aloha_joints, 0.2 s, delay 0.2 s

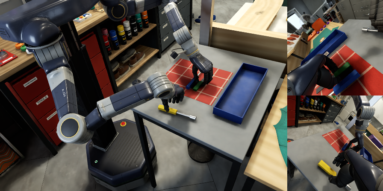R joints 35 63 -74 85 90 -78 -52, 463 -51 50, 0 0 -100, -10 100 0, 36, tips 15 21 124, 21 72 125, 4 72 126, -13 73 122, -28 75 109. L joints 50 84 -107 100 51 -47 51, 531 168 19, 1 0 -100, -96 27 -1, 17, tips 15 -30 125, 21 -63 126, 4 -62 126, -13 -54 121, -27 -57 109. Torso joints 568. Base. Camera 735 -605 691, -43 60 -68, 87 47 -13
[0.878, 1.461, -1.859, 1.741, 0.893, -0.823, 0.891, 0.18, 0.015, -0.030, 0.125, 0.021, -0.063, 0.126, 0.004, -0.062, 0.126, -0.013, -0.054, 0.121, -0.027, -0.057, 0.109, 0.607, 1.103, -1.298, 1.488, 1.573, -1.366, -0.906, 0.38, 0.015, 0.021, 0.124, 0.021, 0.072, 0.125, 0.004, 0.072, 0.126, -0.013, 0.073, 0.122, -0.028, 0.075, 0.109, 0.568, 0.000, 0.000, 0.000]

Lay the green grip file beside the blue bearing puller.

[0.872, 1.476, -1.846, 1.737, 0.919, -0.829, 0.879, 0.30, 0.015, -0.025, 0.124, 0.021, -0.068, 0.126, 0.004, -0.069, 0.126, -0.013, -0.066, 0.121, -0.027, -0.067, 0.109, 0.608, 1.057, -1.342, 1.449, 1.550, -1.325, -0.969, 0.39, 0.015, 0.020, 0.124, 0.021, 0.073, 0.125, 0.004, 0.073, 0.126, -0.013, 0.074, 0.122, -0.028, 0.075, 0.109, 0.570, 0.000, 0.000, 0.000]
